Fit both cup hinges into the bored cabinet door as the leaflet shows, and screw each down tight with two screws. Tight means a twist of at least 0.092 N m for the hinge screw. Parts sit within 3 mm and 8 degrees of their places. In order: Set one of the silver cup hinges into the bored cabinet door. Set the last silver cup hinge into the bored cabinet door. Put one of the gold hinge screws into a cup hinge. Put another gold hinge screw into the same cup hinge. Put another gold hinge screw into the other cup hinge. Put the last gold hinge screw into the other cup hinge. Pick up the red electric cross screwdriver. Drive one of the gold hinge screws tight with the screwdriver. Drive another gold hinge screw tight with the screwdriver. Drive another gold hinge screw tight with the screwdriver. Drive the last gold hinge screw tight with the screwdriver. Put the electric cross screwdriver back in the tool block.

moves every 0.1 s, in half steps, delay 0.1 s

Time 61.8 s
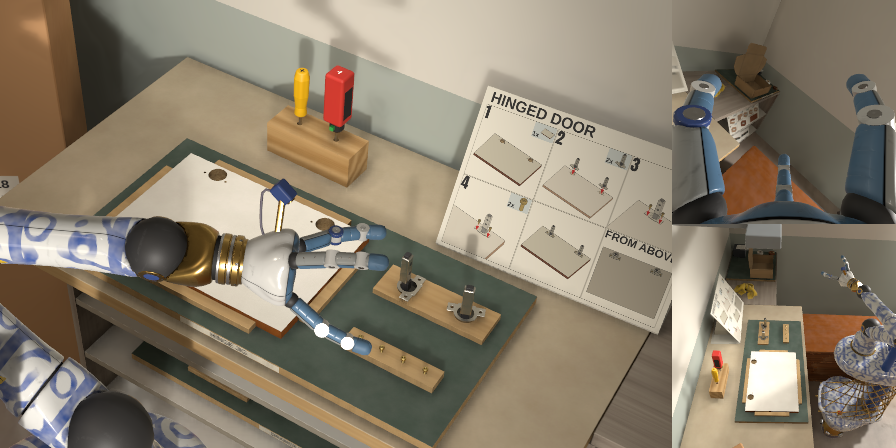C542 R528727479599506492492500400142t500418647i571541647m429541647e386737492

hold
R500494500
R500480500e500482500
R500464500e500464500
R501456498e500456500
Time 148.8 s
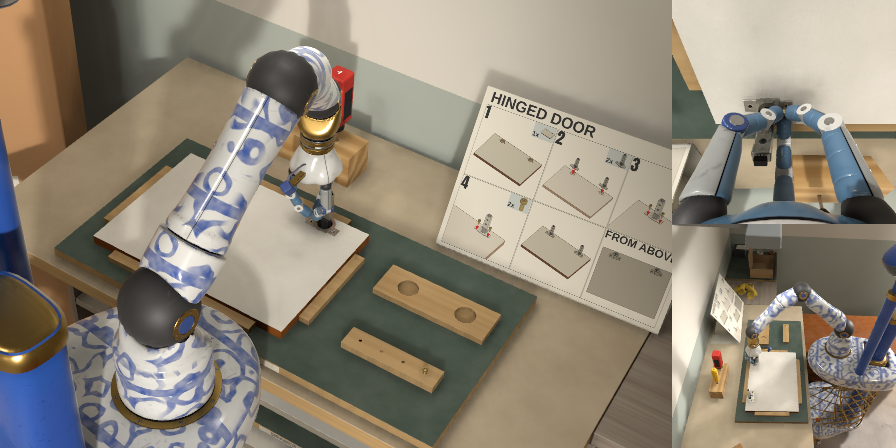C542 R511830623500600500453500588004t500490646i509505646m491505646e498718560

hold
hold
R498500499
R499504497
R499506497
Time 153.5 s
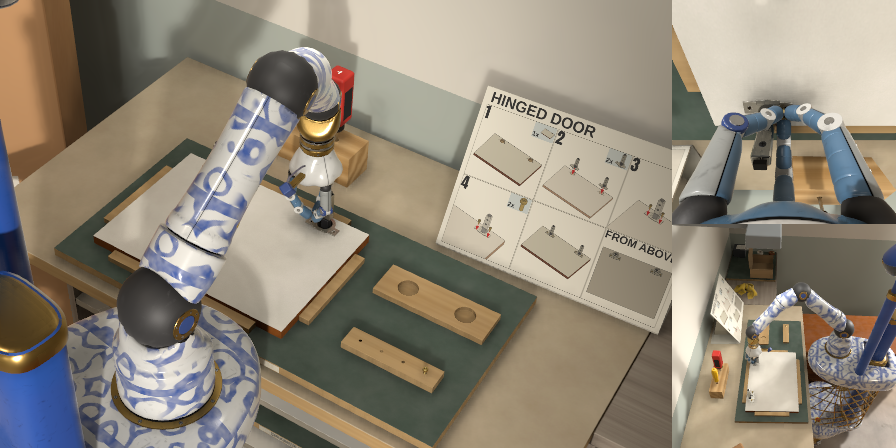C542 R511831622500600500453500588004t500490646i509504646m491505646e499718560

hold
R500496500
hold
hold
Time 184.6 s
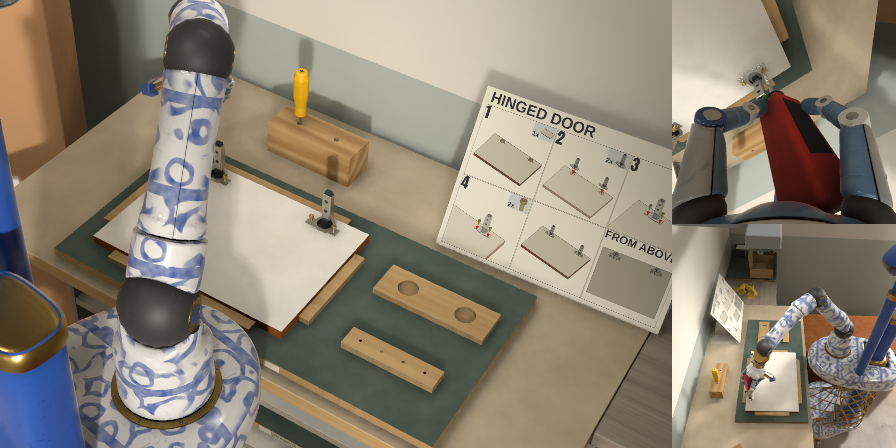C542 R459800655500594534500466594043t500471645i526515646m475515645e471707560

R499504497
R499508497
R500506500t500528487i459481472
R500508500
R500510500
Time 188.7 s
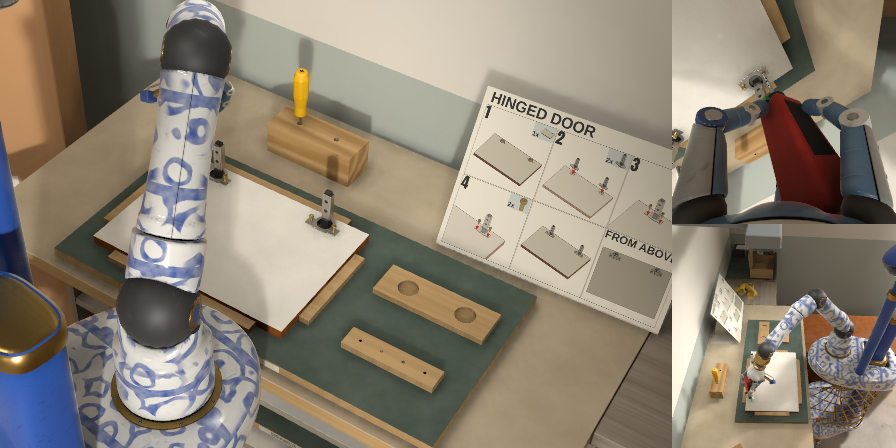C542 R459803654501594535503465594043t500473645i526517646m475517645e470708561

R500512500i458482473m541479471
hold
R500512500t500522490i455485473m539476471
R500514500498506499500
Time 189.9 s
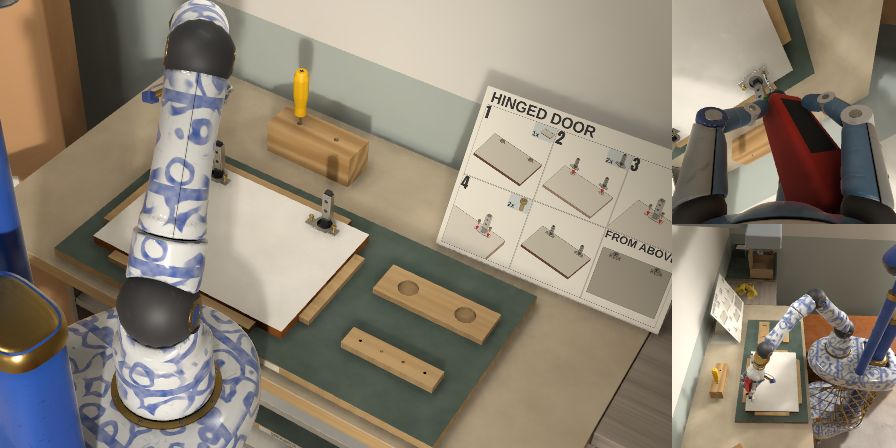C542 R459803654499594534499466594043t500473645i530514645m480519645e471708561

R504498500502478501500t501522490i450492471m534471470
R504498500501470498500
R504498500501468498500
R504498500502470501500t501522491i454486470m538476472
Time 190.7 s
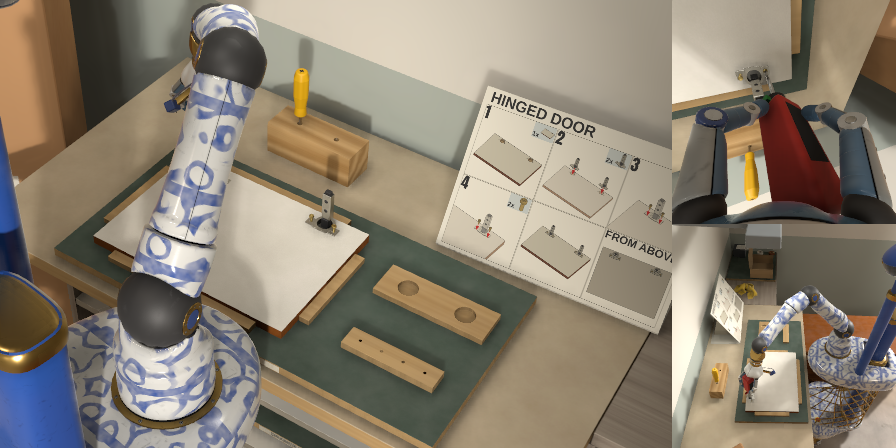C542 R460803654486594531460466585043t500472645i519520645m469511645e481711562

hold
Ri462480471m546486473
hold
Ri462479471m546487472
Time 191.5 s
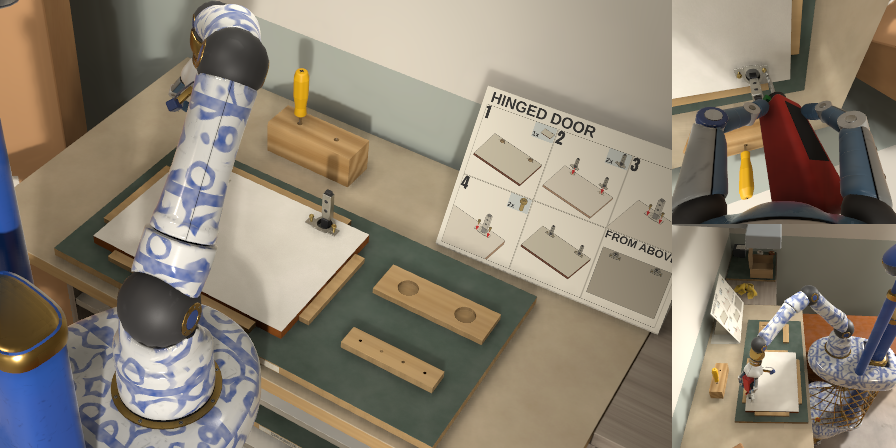C542 R460801654486594531460466585043t500472645i521519645m471513645e482711561

R501474482501510503500
R504480470499522502500i463479473m547488471
R515488467497534501500
R527494474497542501500m547486469
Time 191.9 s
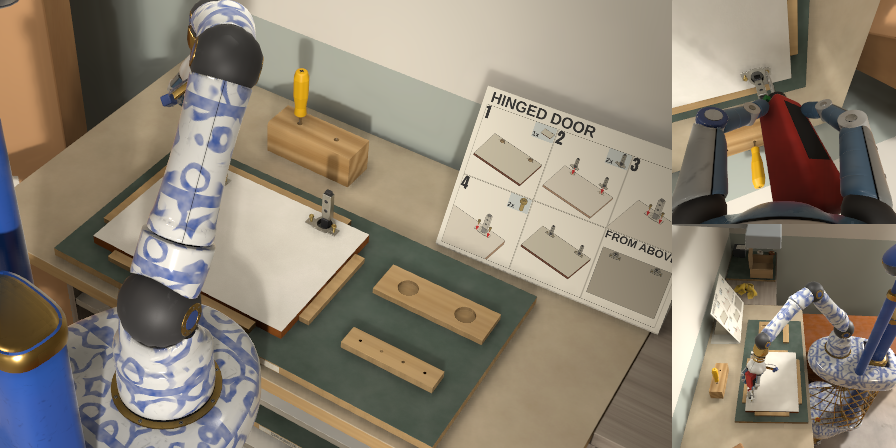C542 R461798649490594533474466590043t500472645i523517645m473515646e479705555

R532498486499540502500
R533500496500532500500
R525500501500522500500t500522491i461481474m545486471
R517498503500514500500
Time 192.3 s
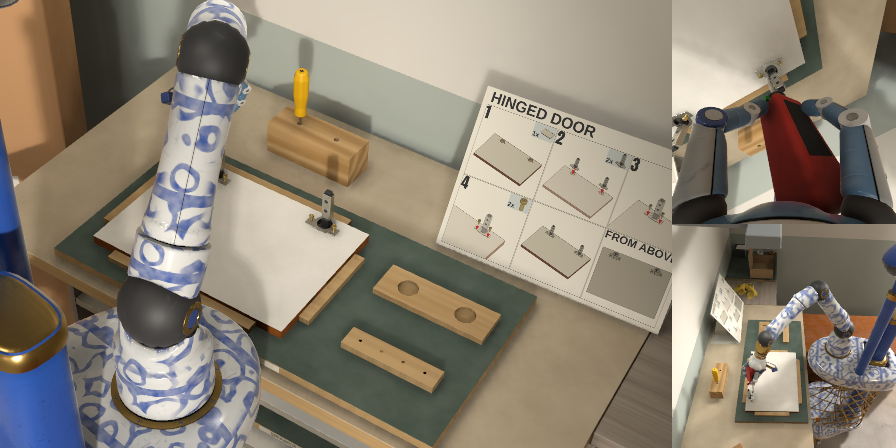C542 R468798648497594534498466594043t500472645i526516645m475516645e476704553

R510498503500508500500i460481473m545485470
hold
hold
hold
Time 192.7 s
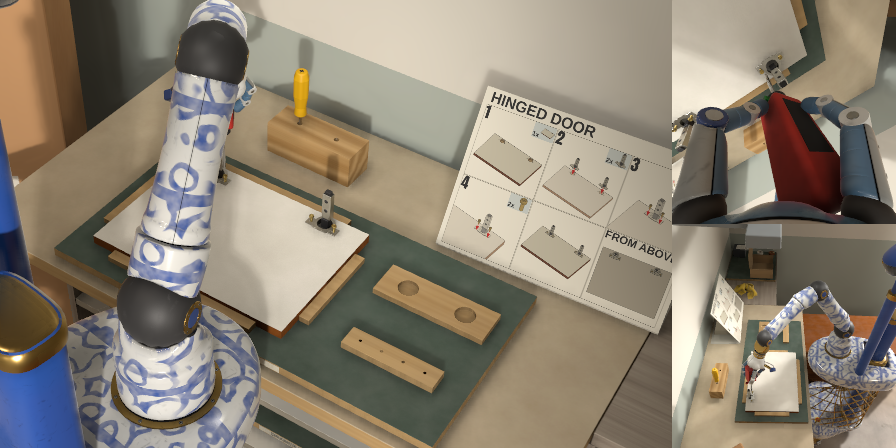C542 R469798648498594534500466594042t500472646i527515646m477517645e476704554

Ri457484472m542483470
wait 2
R502500497498500499500
R503502495497498501500
R503504495497498501500
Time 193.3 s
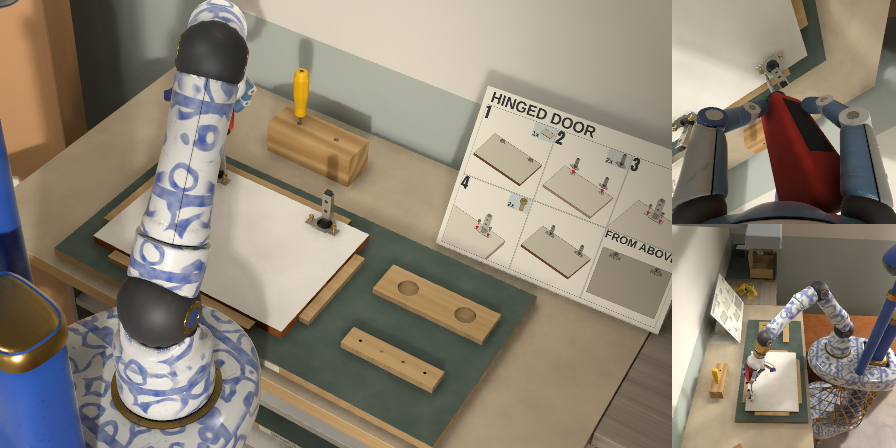C542 R469798648498594533500467594042t500472646i527515646m477517645e476704554

R502504497t500521490i457485472m541483471
hold
R500500500
R500500500
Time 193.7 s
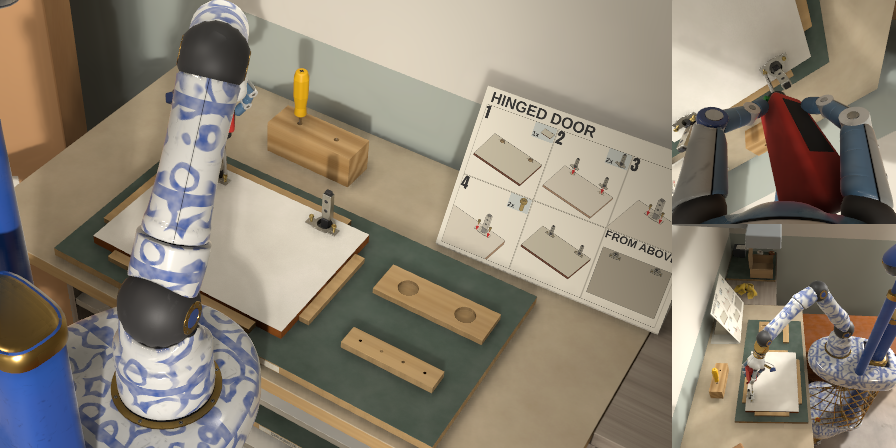C542 R470799647498595532500468595043t500472645i527515645m476517645e476704554

hold
Rt500521491i456486472m541482472
hold
hold
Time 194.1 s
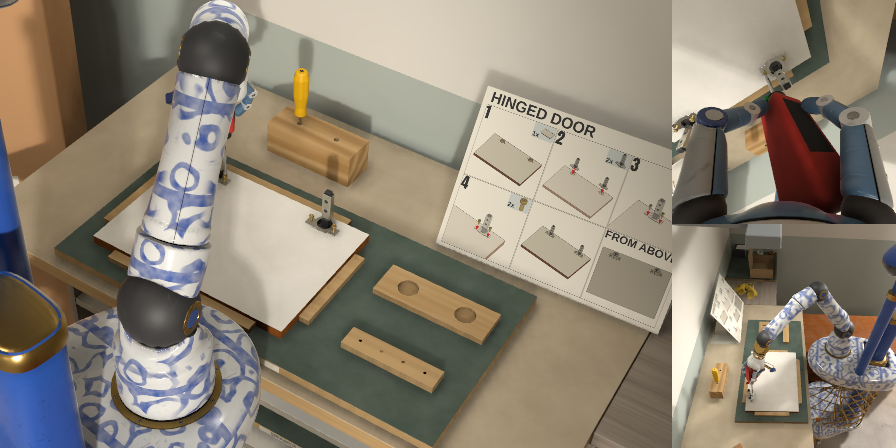C542 R470800648498595532499468595042t500472645i527516646m476516645e476704554

R501502498m541484473
R501506498
R500508500500502500500
R498506499
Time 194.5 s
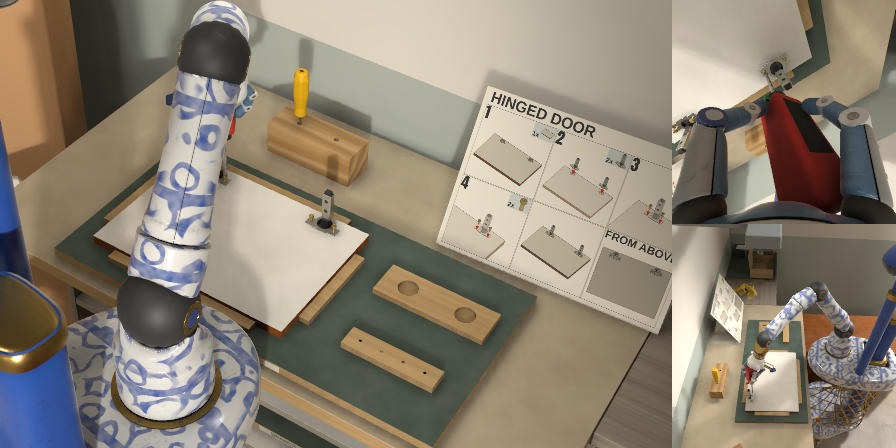C542 R470801648498595533500467595043t500473645i527516645m476517645e476705555

R500508500
R501510498
R501510498
R501510498
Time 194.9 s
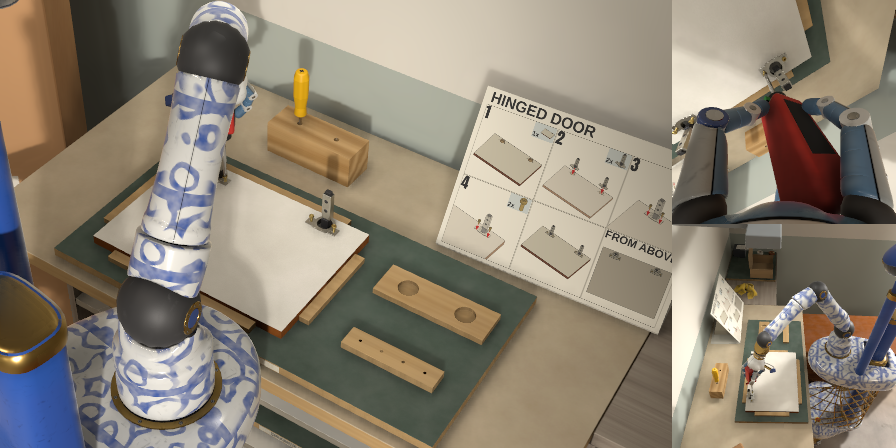C542 R470801647498594533500467594043t500473645i527517645m476517645e476705555

R500512500
hold
hold
R501510498499502502500
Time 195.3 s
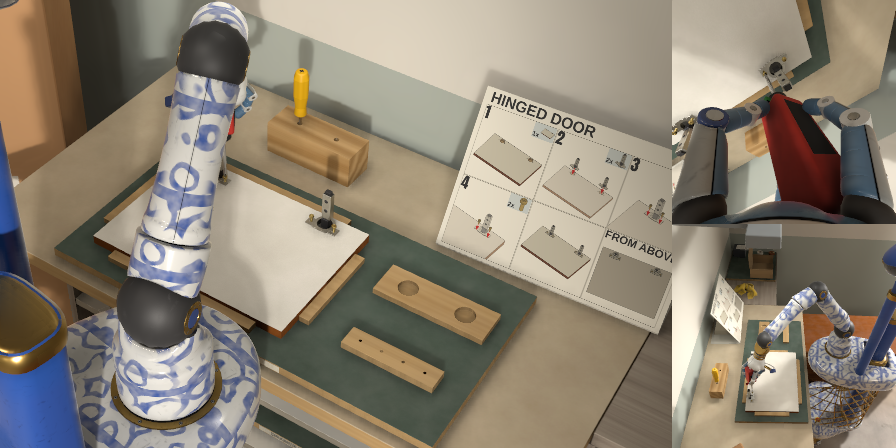C542 R470801648498594533500467594043t500474645i527517645m476518645e476705555

R501510498
R501510498t500518492i456485472m540482474
R500512500
hold
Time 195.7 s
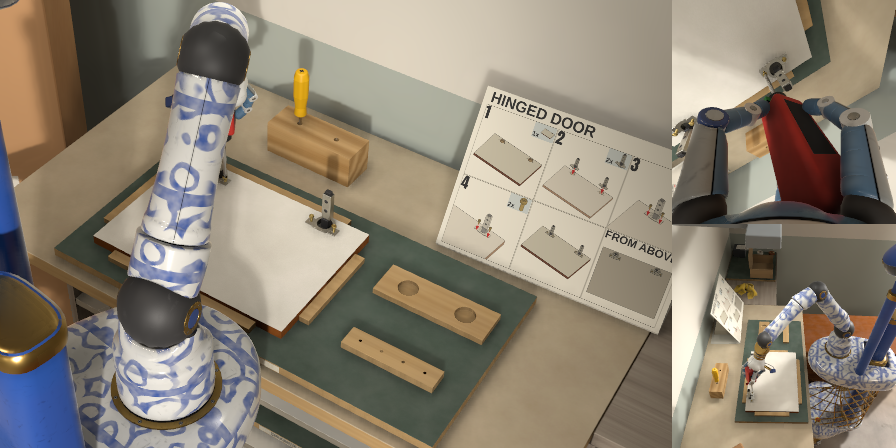C542 R470802647498594533501467594043t500474645i526517645m476518645e476705555

hold
hold
R501510498498502499500
R501512498
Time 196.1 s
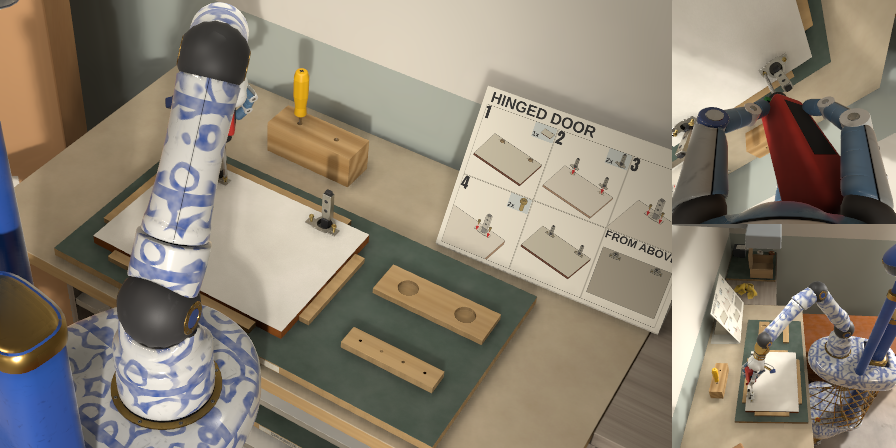C542 R470802648498594533501467594043t500474645i526518645m475518645e476705555

hold
hold
hold
R498512499
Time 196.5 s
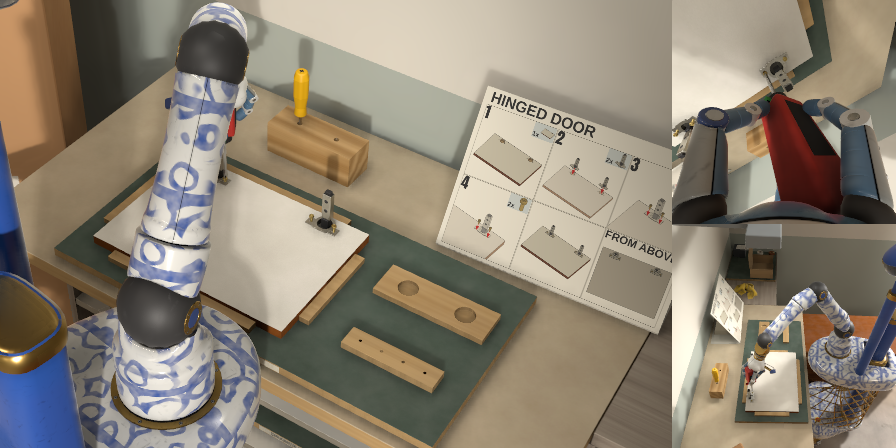C542 R470802647499594533502467594043t500474645i526518645m475517645e476705555

hold
R500510500497502501500
R500512500
hold
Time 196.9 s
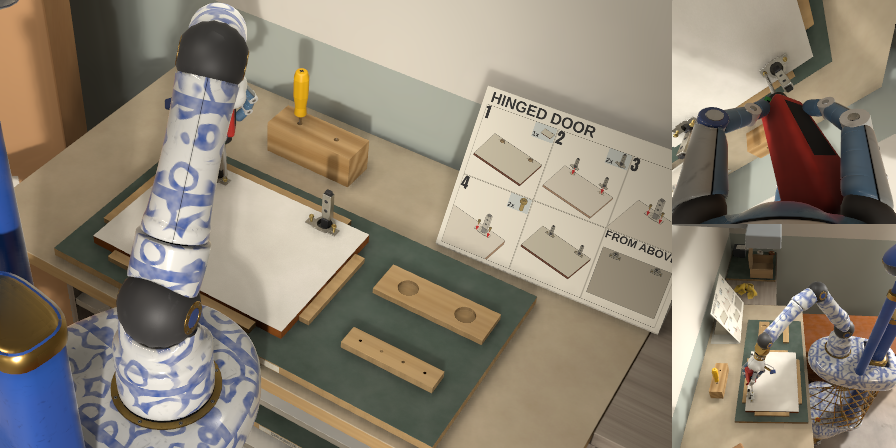C542 R470803648499594533502467594043t500474645i526518645m475517645e476705556

hold
hold
R499512497
Rt500517493m541483473
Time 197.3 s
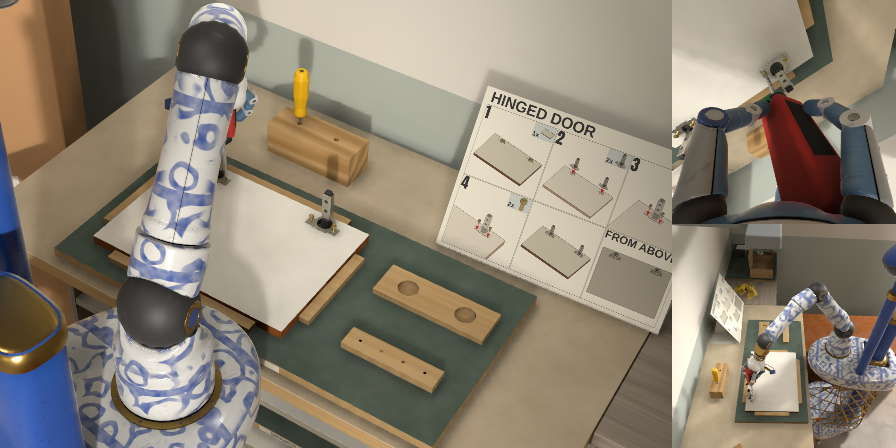C542 R470803648499594533502467594043t500474645i526518645m475517645e476705556

hold
R500510500
R500512500497502501500
hold
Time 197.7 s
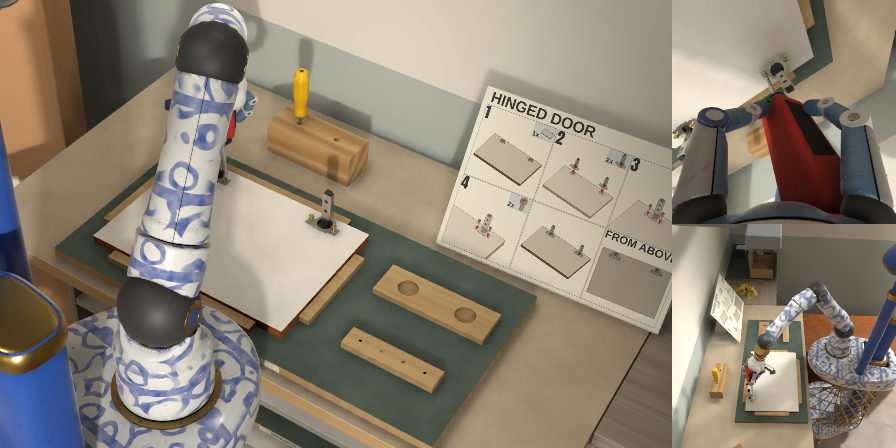C542 R470803648499594533503467594043t500474645i526518645m475518645e476705556

hold
hold
R499510497
R501512498m542483473
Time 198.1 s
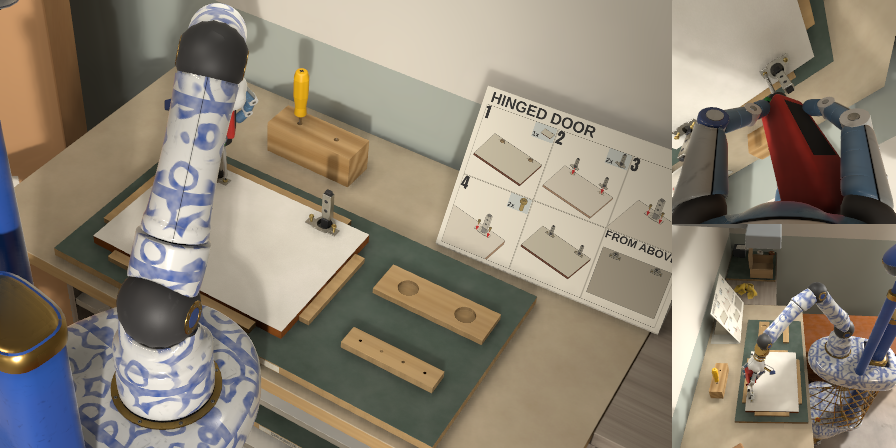C542 R470804648499594533503467594043t500474645i526518645m475518645e476705556

hold
R501512498499502502500t500516493m541483473
Ri455486472m541481472
R498512499m542478469
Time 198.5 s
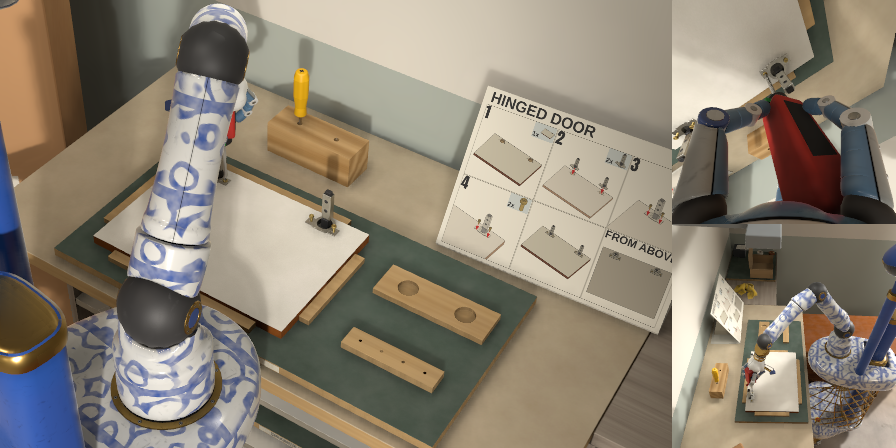C542 R470804647498594533503467594043t500475644i529516645m478521645e476705556

Rm542475467
Ri452489472m540474468
R498512499m538475471
R500498500500500500500
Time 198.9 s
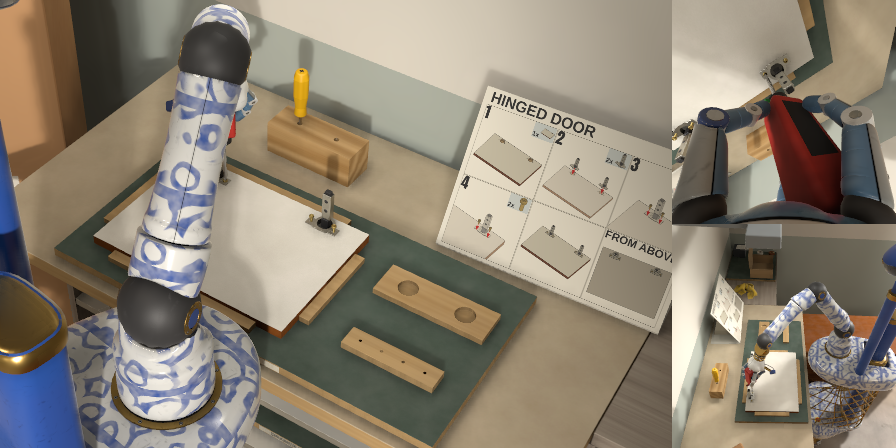C542 R470804647498594533502467594043t500475644i529515645m479522645e477705556

Rt500516494m539475470
R500500500t500517493m540474467
Rm540475468
Ri452490472m539475469
R500500500500498500500
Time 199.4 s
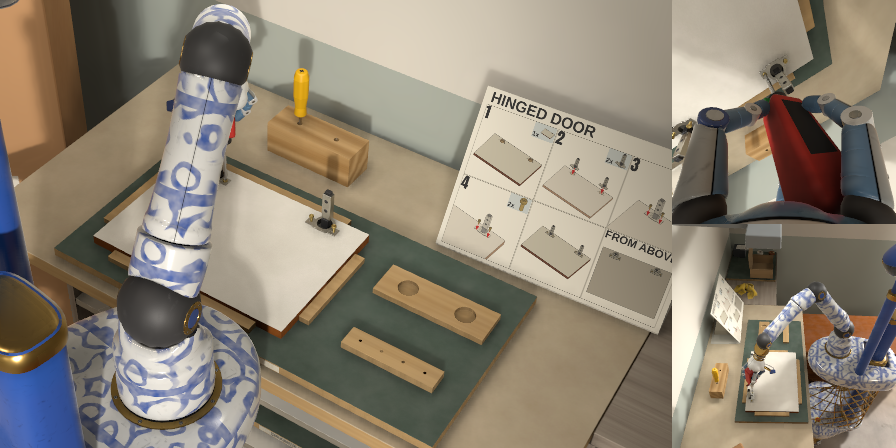C542 R470804648497594533500467594043t500474645i529515645m479520645e477705556

R501498498500484500500
R503498499502472501500
R503498499502468501500m538477472
R502500501500468500500t501519492i454487471m538480474
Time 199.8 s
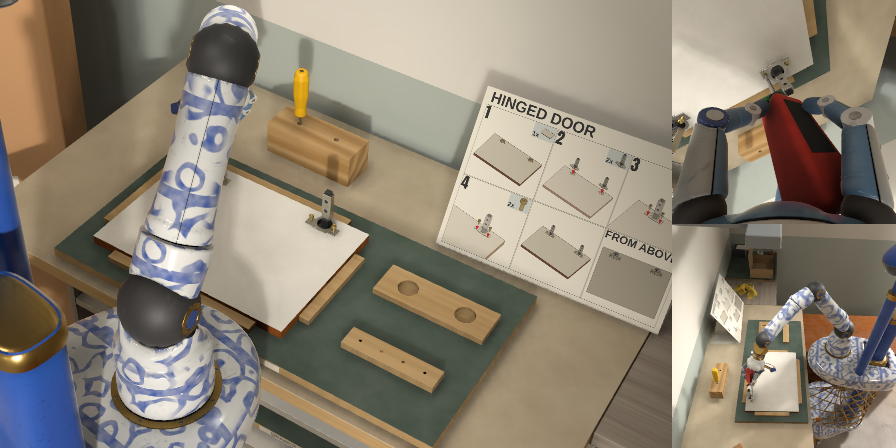C542 R470803647492594532485467593042t500473645i526517645m476517645e482707556

R501500503500468500500i454485470
R502500501502470501500i455484469m541483473
R500500500502478501500
R500500500501486503500i458483471m544484473
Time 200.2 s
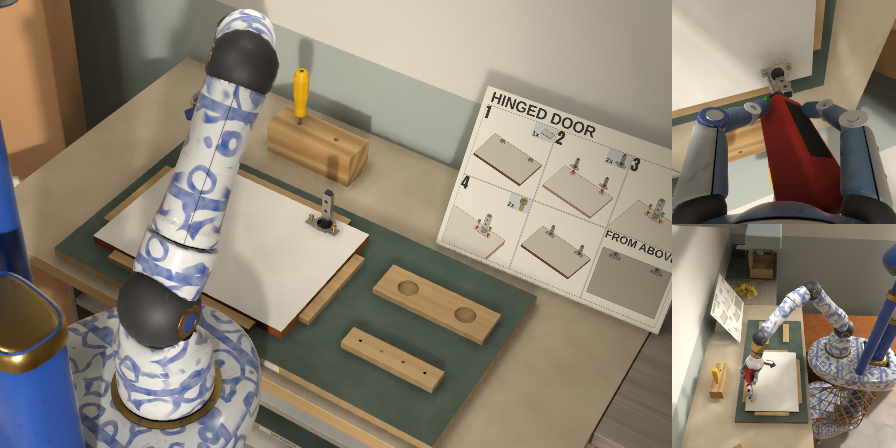C542 R470803647486594530464467587042t500473645i523519645m472514645e487709556

hold
hold
R498498499500504500500i458481470m545486473
R497498501500508500500
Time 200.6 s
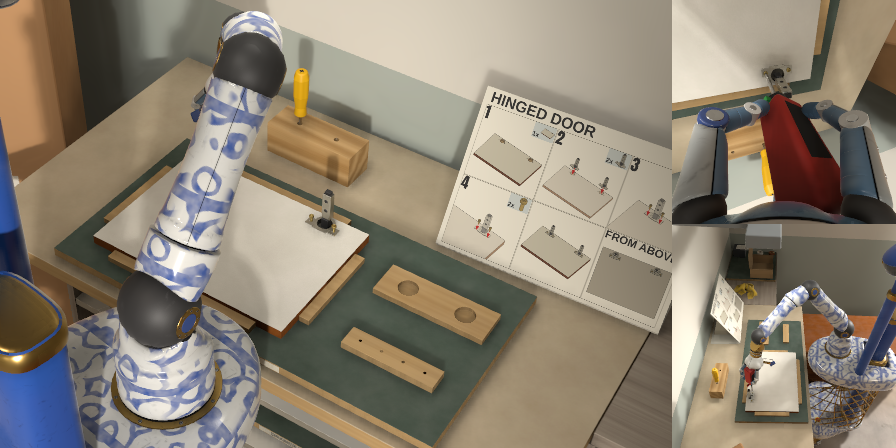C542 R470803648485594529461467586043t500473645i523519645m472514645e487709556

R497498501501508503500
R498498499501506503500t500519492i459482471
hold
hold
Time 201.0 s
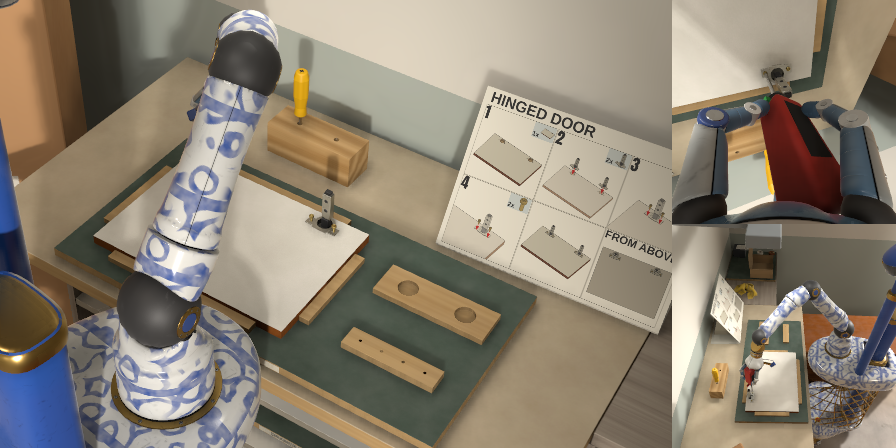C542 R470803648486594530465467588043t500473645i523518645m473515645e486709556

Rt500518492m545486472
hold
hold
R500494500i459482472m545487472
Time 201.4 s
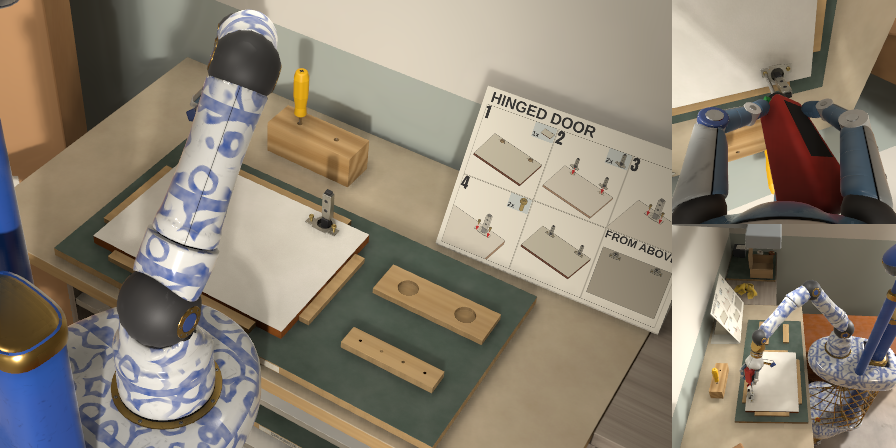C542 R470803648486594530465467588043t500473645i523518645m473515645e486709556

R500488500
R499476497
R503468490500502500500
R523474481500506500500i459482472m545486471
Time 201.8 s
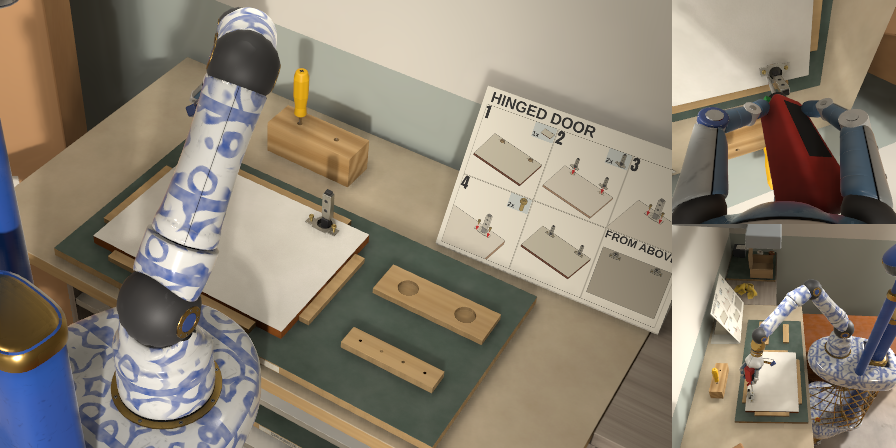C542 R471799646486594530467467588043t500473645i524518645m473516645e485707554

R544482470499512502500m545487471
R564486459499516502500m546487471
R577492450498520499500
R589498446498524499500i459483473
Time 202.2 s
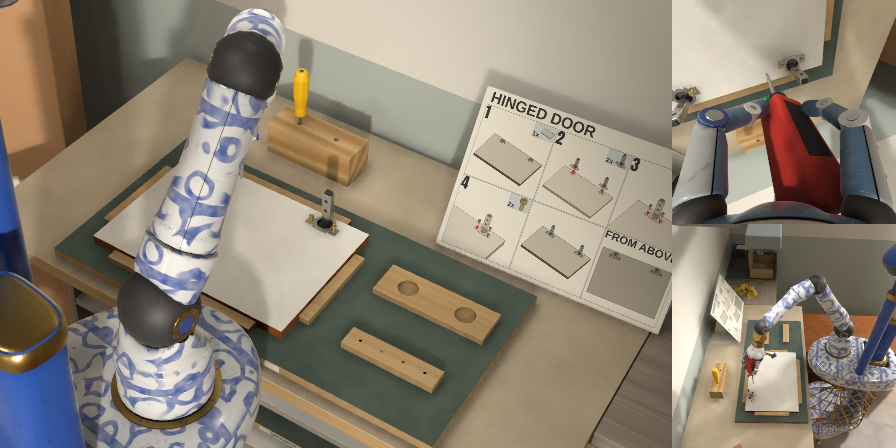C542 R486797637490594531479467592042t500473645i525517645m474517645e487702546

R595500443497524501500
R589502446499522502500
R576504452500520500500
R558502462498516499500
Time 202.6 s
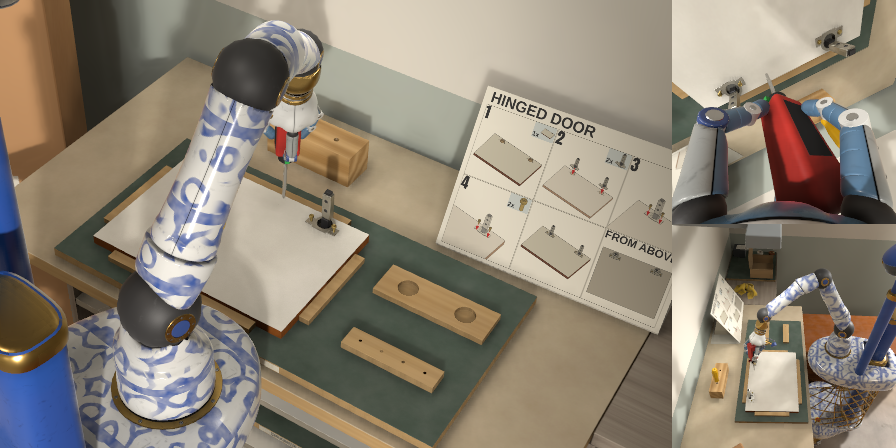C542 R503798627494594533493467594042t500473645i525517645m474517645e490700537

R545502471498512499500
R533502480498508499500
R520500486500506500500
R509498493
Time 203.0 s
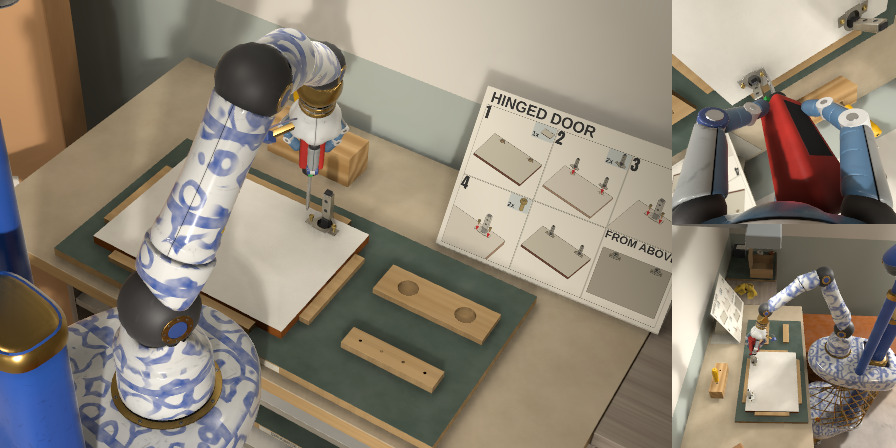C542 R511798622497595532500468595042t500473645i525517645m474517645e491699535

Ri459484473
hold
hold
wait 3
R499498502499500497500
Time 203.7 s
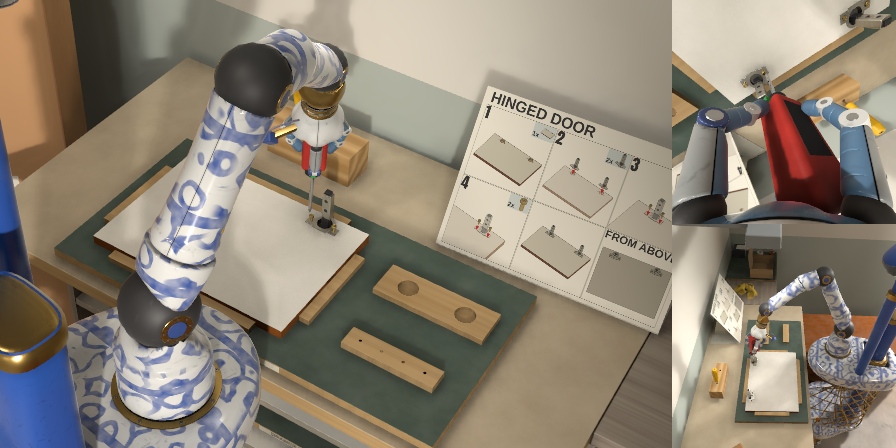C542 R511798622497595532500468595043t500473645i525517645m474517645e491699535

R499500502499500495500t499517493
R497502501499500495500
R498504499
R501504498
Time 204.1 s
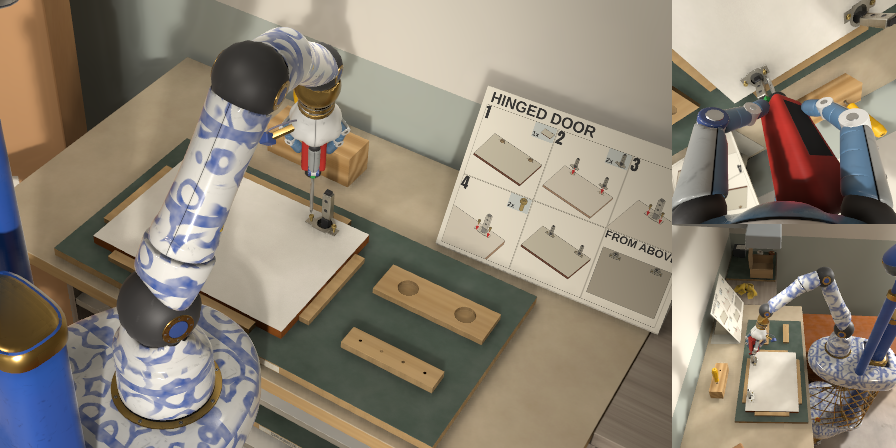C542 R510799622500595532499468595043t500473645i525517645m474517645e489699536

hold
hold
hold
R500500500t499517493
R500504500t499517493
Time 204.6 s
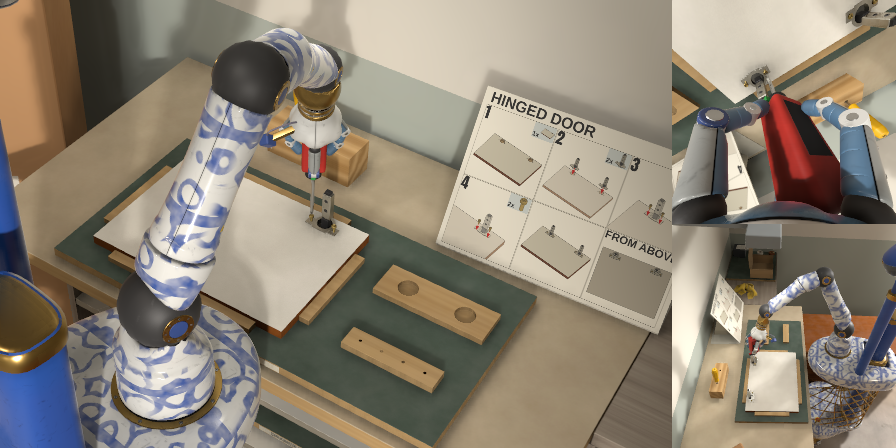C542 R510800622500595532499468595043t500473645i525517645m474517645e490699536

R498506499t499517493
R498506499t499517493
R501508498t499517493m544486472
R500508500t499517493i458484473
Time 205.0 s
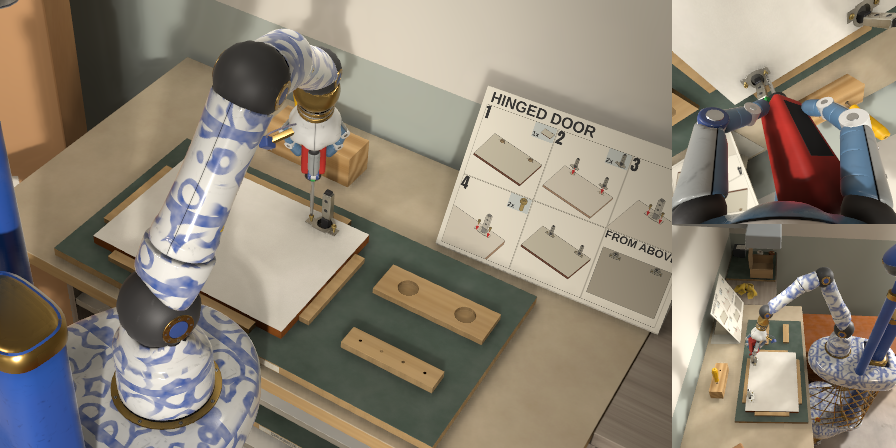C542 R510801622500595532499468595043t500474645i525517645m475518645e490699536

R500510500500502500500t499516493
Rt499516493
Rt499516493
R500510500
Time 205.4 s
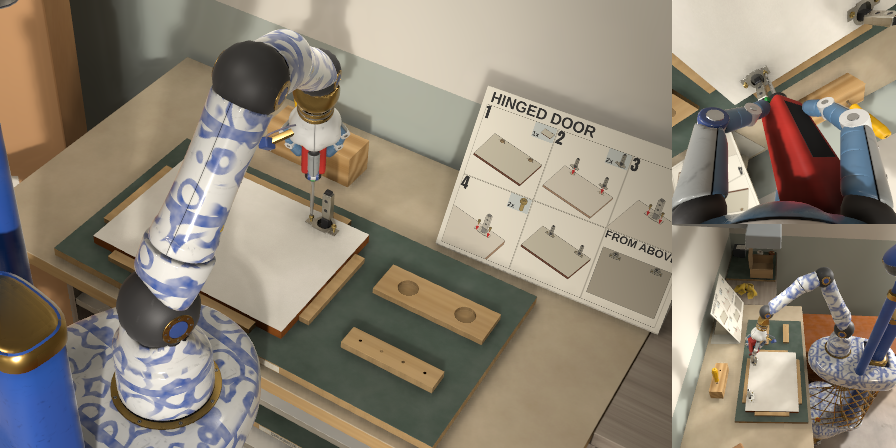C542 R510801622500595532500468595043t500474645i525518645m475518645e490699536

Rt499516494
Rt499515494i458484473
R500510500
hold
